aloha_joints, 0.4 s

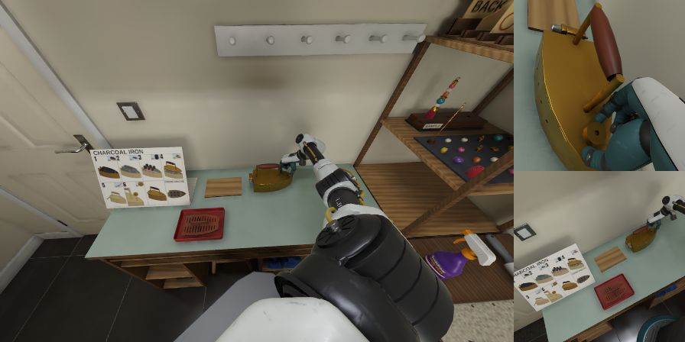R joints 26 50 46 77 -66 -59, 430 -596 89, -3 7 -100, 94 33 -1, 18, tips 14 24 124, 16 70 126, 6 44 74, -10 40 66, -21 39 60. Torso joints 458. Base. Camera 51 -60 761, 53 -46 -72, -66 -75 0
[0.451, 0.867, 0.797, 1.339, -1.158, -1.027, 0.19, 0.014, 0.024, 0.124, 0.016, 0.070, 0.126, 0.006, 0.044, 0.074, -0.010, 0.040, 0.066, -0.021, 0.039, 0.060, 0.458, 0.000, 0.000, 0.000]

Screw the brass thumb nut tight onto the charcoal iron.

[0.449, 0.868, 0.801, 1.338, -1.157, -1.025, 0.00, 0.017, 0.044, 0.120, 0.018, 0.048, 0.120, 0.006, 0.044, 0.071, -0.010, 0.040, 0.063, -0.020, 0.039, 0.057, 0.458, 0.000, 0.000, 0.000]
